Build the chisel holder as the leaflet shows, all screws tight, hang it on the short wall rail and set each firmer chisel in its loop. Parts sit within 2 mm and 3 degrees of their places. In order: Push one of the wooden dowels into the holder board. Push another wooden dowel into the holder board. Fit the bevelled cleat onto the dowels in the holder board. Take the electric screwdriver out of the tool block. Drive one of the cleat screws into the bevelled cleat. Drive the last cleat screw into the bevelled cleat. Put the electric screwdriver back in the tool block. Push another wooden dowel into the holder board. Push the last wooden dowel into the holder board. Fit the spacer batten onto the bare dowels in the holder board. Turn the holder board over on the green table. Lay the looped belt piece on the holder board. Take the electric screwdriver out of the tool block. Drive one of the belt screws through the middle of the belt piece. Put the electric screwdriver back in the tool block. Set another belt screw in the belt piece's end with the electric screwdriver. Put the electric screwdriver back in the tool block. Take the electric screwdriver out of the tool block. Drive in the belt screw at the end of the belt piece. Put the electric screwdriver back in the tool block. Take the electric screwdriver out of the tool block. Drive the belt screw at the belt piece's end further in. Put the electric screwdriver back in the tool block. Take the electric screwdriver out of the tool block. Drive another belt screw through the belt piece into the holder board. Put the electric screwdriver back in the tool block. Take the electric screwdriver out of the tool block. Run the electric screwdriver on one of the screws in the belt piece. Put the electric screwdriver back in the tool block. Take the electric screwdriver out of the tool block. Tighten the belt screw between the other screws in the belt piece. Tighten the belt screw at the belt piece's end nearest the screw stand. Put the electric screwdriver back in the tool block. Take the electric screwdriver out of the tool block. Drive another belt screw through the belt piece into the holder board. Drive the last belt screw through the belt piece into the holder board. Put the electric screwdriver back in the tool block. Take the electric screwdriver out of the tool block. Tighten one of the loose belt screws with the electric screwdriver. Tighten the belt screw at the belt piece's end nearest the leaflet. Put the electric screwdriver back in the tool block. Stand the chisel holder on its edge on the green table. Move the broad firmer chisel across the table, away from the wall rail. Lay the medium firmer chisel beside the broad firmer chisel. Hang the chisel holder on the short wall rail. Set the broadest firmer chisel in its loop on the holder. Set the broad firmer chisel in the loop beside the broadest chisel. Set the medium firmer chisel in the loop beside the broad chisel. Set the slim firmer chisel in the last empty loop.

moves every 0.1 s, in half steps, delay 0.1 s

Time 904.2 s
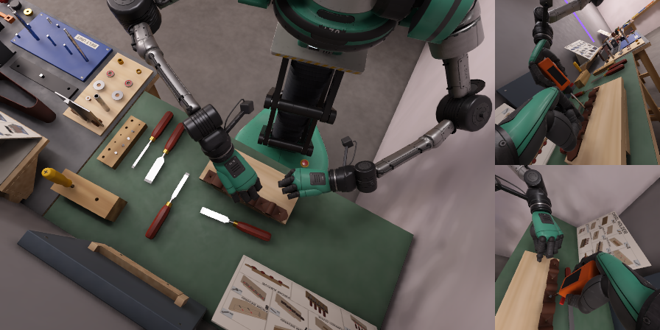C570 R510677301507600499565495424036t516518624i524568626m506569625r489566621l472565610e445629390 L539699307450587499587550501000t521456581i518454624m506456574r490460566l478461560e654664349

hold
hold
hold
hold
hold
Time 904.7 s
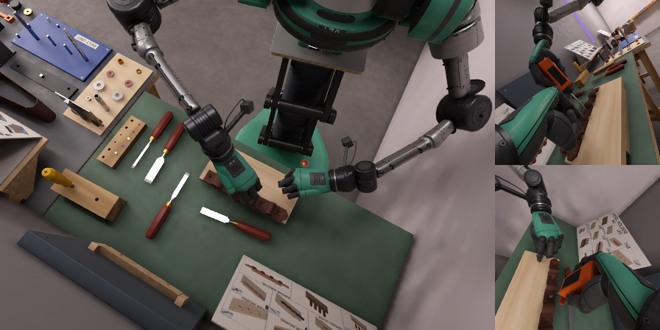C570 R510677301507600499565495424036t516518624i524568626m506569625r489566621l472565610e445629390 L539699307450587499587550501000t521456581i518454624m506456574r490460566l478461560e654664349

hold
hold
hold
hold
hold
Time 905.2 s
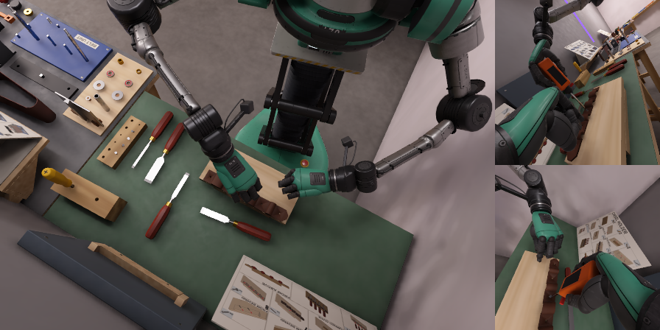C570 R510677301507600499565495424036t516518624i524568626m506569625r489566621l472565610e445629390 L539699307450587499587550501000t521456581i518454624m506456574r490460566l478461560e654664349

hold
hold
hold
hold
hold
